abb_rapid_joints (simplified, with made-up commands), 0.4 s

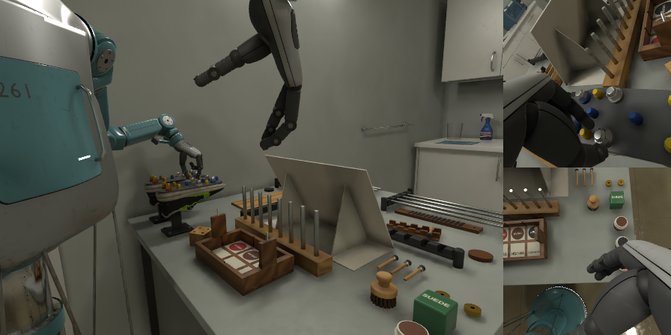R joints 84 18 -70 82 -84 95 -115, 413 -6 423, -72 23 -65, 69 19 -70, 96, tips 15 -12 123, 21 106 124, 4 106 125. L joints -33 28 74 86 74 -82 -63, 107 649 193, -1 0 -100, -100 1 1, 12, tips 15 -27 124, 15 -66 126, 6 -43 74. Torso joints 477. Base. Camera 482 -394 416, -13 97 -18, 99 13 -4
T_ROB_R: MoveAbsJ [83.6,17.6,-69.6,81.6,-84.2,95.1,-115.3], v10, fine, tool0;
T_ROB_R: g_MoveTo 96.0;
T_ROB_R: Set_thumb [15.0,-12.1,123.1];
T_ROB_R: Set_index [21.2,105.7,124.2];
T_ROB_R: Set_middle [4.0,106.3,125.3];
T_ROB_L: MoveAbsJ [-32.7,28.1,73.8,85.8,73.7,-82.1,-63.0], v10, fine, tool0;
T_ROB_L: g_MoveTo 12.4;
T_ROB_L: Set_thumb [15.2,-27.3,124.0];
T_ROB_L: Set_index [14.9,-65.9,125.9];
T_ROB_L: Set_middle [6.1,-43.5,73.6];
Set_torso [477.4];
Set_base [0.0,0.0,0.0];

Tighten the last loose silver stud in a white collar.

T_ROB_R: MoveAbsJ [83.6,17.6,-69.6,81.5,-84.3,95.1,-115.4], v10, fine, tool0;
T_ROB_R: Set_thumb [15.0,-12.0,123.1];
T_ROB_R: Set_index [21.2,105.6,124.3];
T_ROB_L: MoveAbsJ [-25.5,13.0,74.0,107.9,38.8,-72.9,-11.4], v300, fine, tool0;
T_ROB_L: g_MoveTo 11.9;
T_ROB_L: Set_thumb [15.0,-27.5,124.0];
T_ROB_L: Set_index [14.7,-65.4,125.8];
T_ROB_L: Set_middle [5.7,-43.7,73.7];
Set_base [-0.1,0.0,0.0];
